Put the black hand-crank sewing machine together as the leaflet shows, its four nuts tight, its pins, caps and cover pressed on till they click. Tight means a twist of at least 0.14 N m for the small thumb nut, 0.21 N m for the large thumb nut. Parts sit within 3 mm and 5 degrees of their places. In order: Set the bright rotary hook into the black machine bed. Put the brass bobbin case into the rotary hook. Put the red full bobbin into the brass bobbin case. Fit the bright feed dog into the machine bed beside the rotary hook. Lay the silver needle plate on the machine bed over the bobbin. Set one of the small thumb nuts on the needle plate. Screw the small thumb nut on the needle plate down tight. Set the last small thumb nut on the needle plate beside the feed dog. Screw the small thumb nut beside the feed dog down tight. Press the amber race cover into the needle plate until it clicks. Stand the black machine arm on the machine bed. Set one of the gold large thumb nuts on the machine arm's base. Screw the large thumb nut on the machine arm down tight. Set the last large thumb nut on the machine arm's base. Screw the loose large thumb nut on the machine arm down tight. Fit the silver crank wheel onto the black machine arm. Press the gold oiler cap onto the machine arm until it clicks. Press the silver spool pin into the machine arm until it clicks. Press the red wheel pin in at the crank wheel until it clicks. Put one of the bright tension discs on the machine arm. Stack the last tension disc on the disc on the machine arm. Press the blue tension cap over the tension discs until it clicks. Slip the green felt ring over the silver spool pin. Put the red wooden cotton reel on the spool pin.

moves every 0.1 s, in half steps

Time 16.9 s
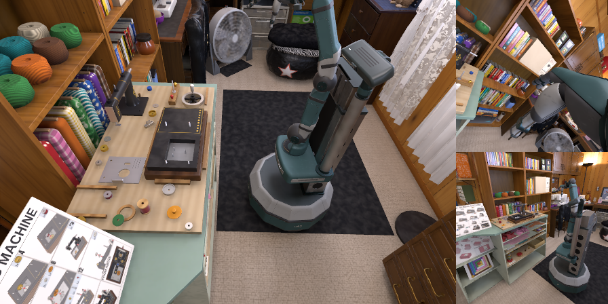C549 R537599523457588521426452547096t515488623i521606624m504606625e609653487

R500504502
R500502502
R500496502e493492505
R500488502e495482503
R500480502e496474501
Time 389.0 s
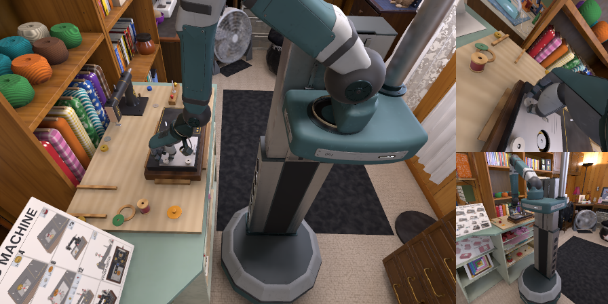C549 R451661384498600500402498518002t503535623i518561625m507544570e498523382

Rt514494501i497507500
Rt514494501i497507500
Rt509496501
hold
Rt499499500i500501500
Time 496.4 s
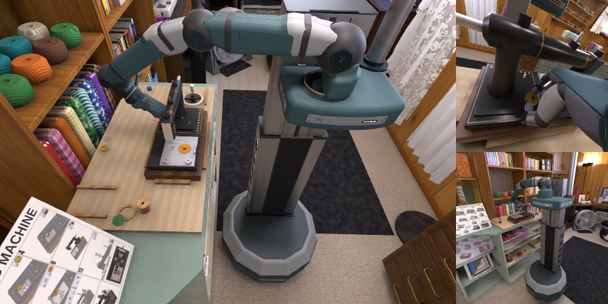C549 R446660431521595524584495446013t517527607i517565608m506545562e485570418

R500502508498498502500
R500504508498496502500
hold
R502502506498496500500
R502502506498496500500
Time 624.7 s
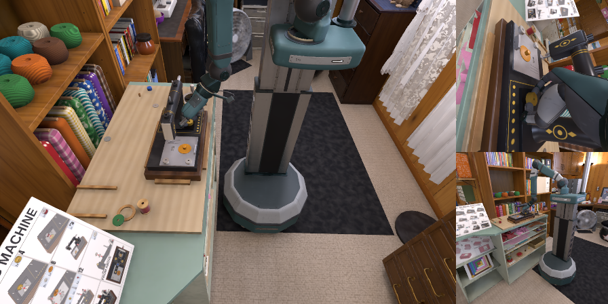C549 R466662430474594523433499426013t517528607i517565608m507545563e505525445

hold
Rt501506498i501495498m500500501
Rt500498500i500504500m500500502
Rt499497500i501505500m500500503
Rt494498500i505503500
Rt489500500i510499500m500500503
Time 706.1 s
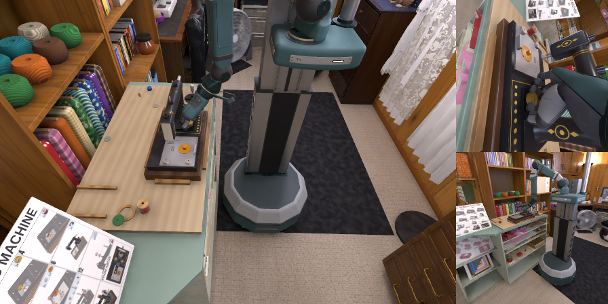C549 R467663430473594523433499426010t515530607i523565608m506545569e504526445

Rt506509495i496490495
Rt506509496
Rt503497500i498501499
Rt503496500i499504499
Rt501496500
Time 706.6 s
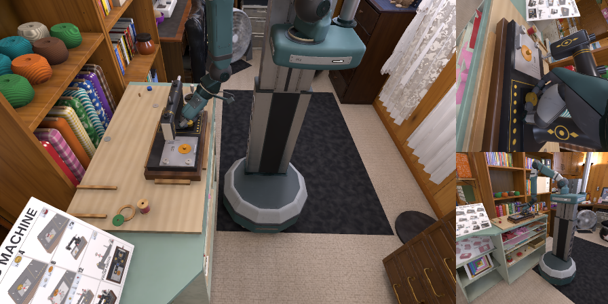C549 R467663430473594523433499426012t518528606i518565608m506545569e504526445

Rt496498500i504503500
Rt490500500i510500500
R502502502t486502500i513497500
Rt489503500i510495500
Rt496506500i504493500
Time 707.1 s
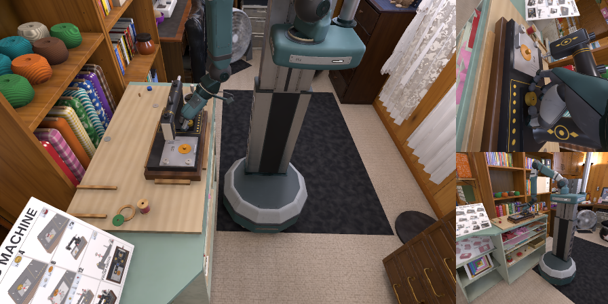C549 R466663430473594523432499426015t508526606i528567607m506545569e504526445

Rt503510498i497491498
Rt507513497i494489497
Rt509509498
hold
Rt509508497i495493496
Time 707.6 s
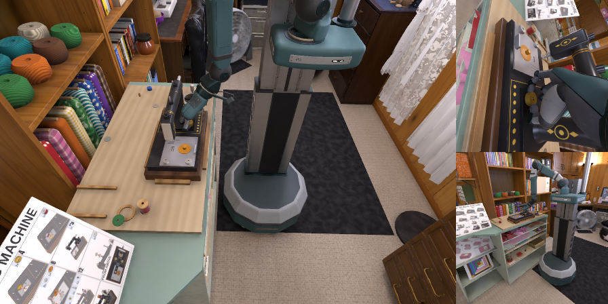C549 R466663430473594523432499426007t506531607i528561607m506545569e504526445

Rt510508496
Rt511508496i495493496
Ri495493496
Rt513508495i495493495
Ri495493495
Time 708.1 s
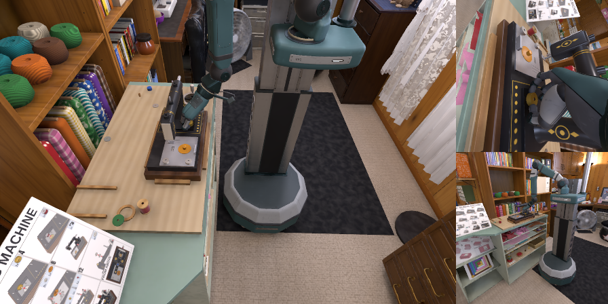C549 R467663430474594523433499426009t511530608i523563609m506545569e504526444

Rt513508495i496492495
Rt504498499i497502499
Rt503496499i498506499
Rt502495499i499507499
R490500508t498497499i501507500
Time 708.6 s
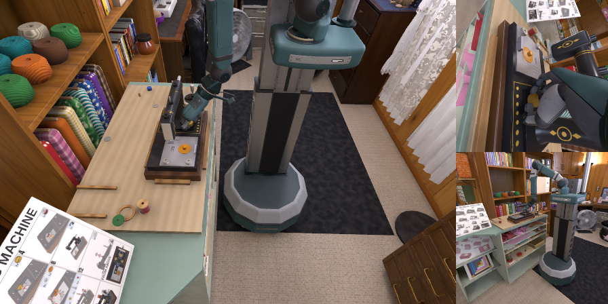C549 R468664429475594522433499426012t516526607i521563607m506545569e504526444

Rt493500499i505506500
Rt489502500i509504500
Rt490503500i510502500
Rt495504500i507500500
Rt501508499i501496499
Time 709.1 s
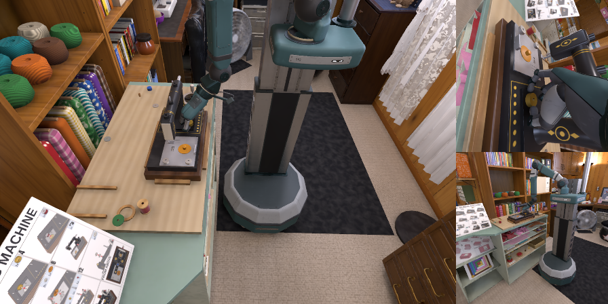C549 R466663430474594523432499426011t504528607i530563607m506545569e504526444

Rt506512497i495491497
Rt509511497i494491497
hold
hold
Rt507510496
Rt507509496i495492496
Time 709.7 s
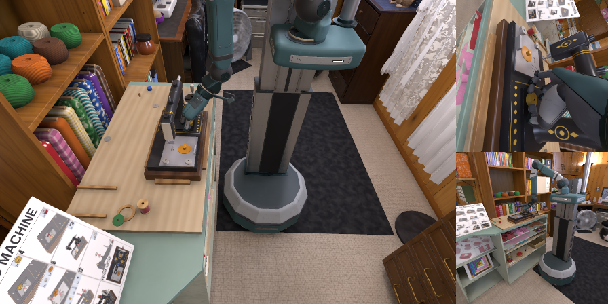C549 R467663430473594523433499426009t508530608i528562607m506545569e504526444

hold
Rt507509495i495492496
hold
Ri496492496
Rt500499499i498501500
Rt499498499i499503500
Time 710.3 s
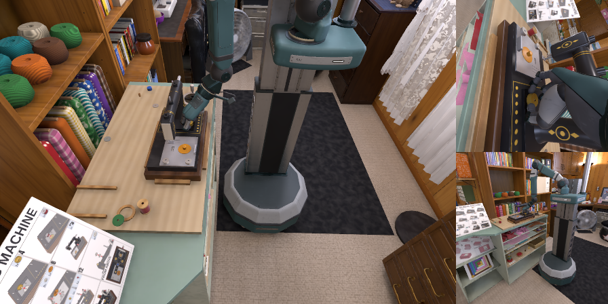C549 R467663430473594523433499426009t511530608i526563608m506545569e504526444

Rt498497499i501505500
Ri502504500
Rt496499499i503502500
Rt495501500i505500501
Rt494501500i505499501
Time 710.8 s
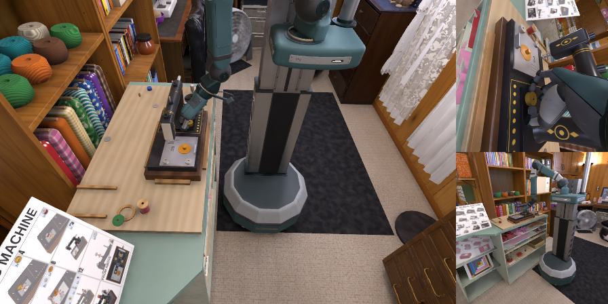C549 R466663430473594523432499426014t507527607i528566607m506545569e504526445

Rt496502500i503498501
R502504502t501506499i499495499
Rt506510498i496491498
Rt508512497i494489496
Rt509509498
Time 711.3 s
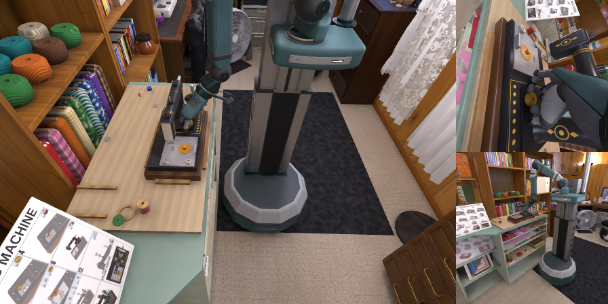C549 R466663430473594523432499426007t505531606i529561607m506545569e504526445

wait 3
Rt508508497
hold
Ri495493496
hold
hold
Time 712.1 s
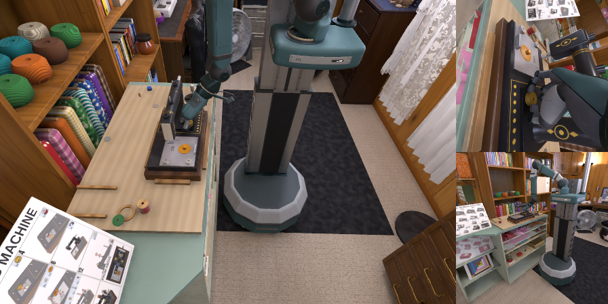C549 R467663430474594523433499426006t505532607i527562608m506545569e504526445

Rt501498500i501501500
Rt500496500i503504500
Rt500496500
R500502502i503505500
Rt500499500i504504501
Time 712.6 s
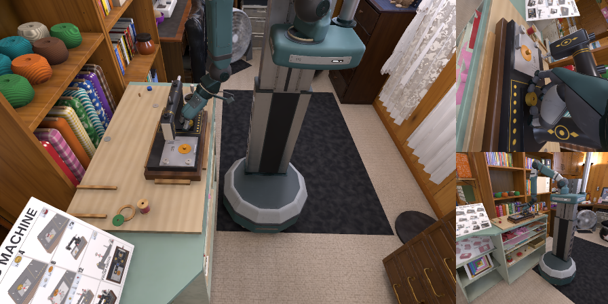C549 R466663430474594523432499426011t505528607i529563607m506545569e504526445

Rt499500500
hold
Rt501503499i500498500
Rt504508498i496493498
Rt508512497i494489497
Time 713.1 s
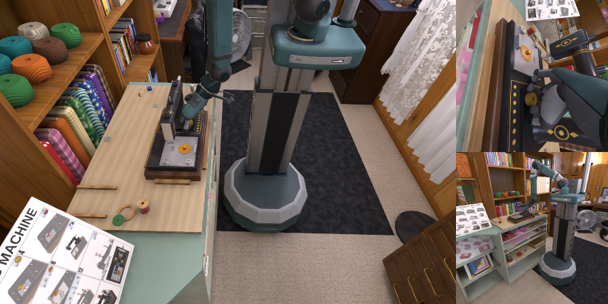C549 R466663430473594523433499426009t505530606i530563607m506545569e504526445

Rt509510498i494491497
hold
hold
Rt508508497
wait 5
Rt501499500i500501500
Rt500496500i502504500
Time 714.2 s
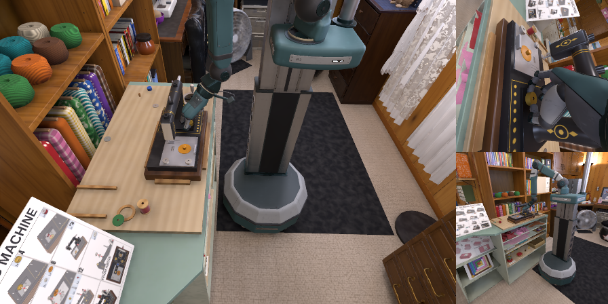C549 R467663430474594523433499426007t506532607i528562608m506545569e504526445

Rt499496500i502505500
Ri502504500
R498502502t499499500i503503500
Rt499500500
R500502502t498500499
Rt500502499i500499500
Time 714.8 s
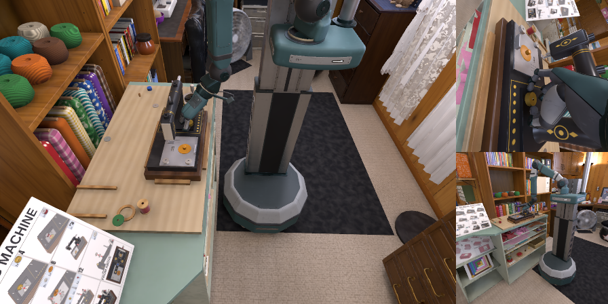C549 R466663430473594523433499426012t504528607i531565607m506545569e504526445

Rt503506499i497495499
Rt507510498i495490497
Rt508511497i494489496
Rt508508498
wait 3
Rt508507497
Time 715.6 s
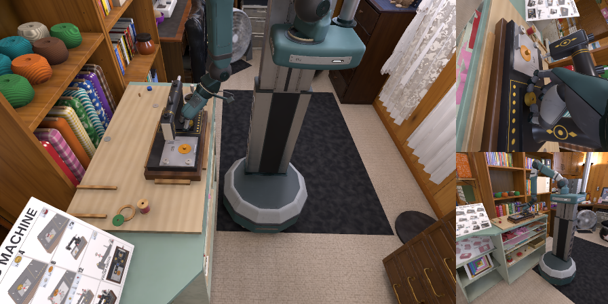C549 R466663430473594523433499426007t506532607i530562608m506545569e504526445

Ri494491495
hold
hold
Ri495491495
Rt500497500i500501499
Rt499496500i502503499
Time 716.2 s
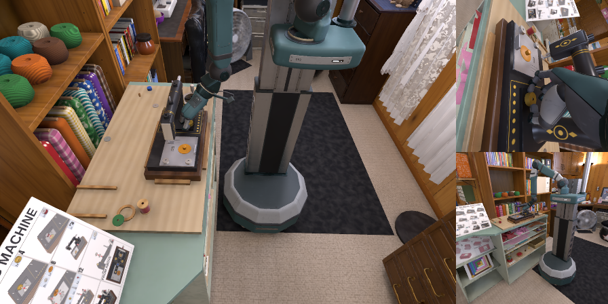C549 R466663430473594523433499426007t506532607i528563608m506545569e505526445

R500502502t499496500
Rt499498500i503502500
Rt499499500
hold
Rt499501500i500499500
Rt502504499i499496499
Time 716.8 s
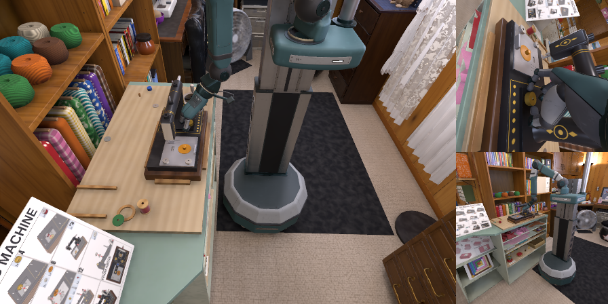C549 R466663430473594523433499426012t504528606i531565607m506545569e504526445

Rt505509498i495491498
Rt508512497i494489496
Rt508509499i494491497
Rt508508498
hold
